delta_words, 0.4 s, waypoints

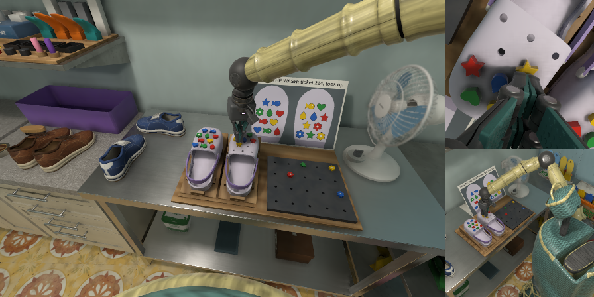R 56 443 565, -1 99 11, -99 0 -15, 0. Base. Camera 614, 0 67 74, 100 0 0

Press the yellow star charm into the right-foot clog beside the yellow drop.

R left 1 down 19 B500500500
